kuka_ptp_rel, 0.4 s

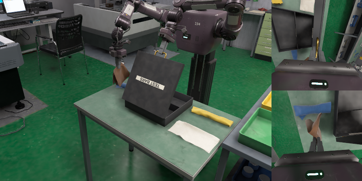R joints 120 35 -129 82 -72 26 133, 565 -265 219, 0 0 -100, 1 100 0, 3. L joints 133 18 -102 109 -78 8 92, 494 16 367, 50 0 -87, 87 1 50, 8. Torso joints 710. Base. Camera 1506 732 797, -65 -58 -48, -67 74 1

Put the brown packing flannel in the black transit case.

R: PTP_REL {A1 0.04, A2 0.07, A3 0.01, A4 0.09, A5 -0.01, A6 -0.03, A7 0.02}
R: GRIP(1.4)
L: PTP_REL {A1 0.72, A2 0.61, A3 2.06, A4 4.02, A5 -1.40, A6 0.66, A7 3.52}
L: GRIP(4.9)
SET_base({forward 21.8, left -0.2, turn_left -0.03})
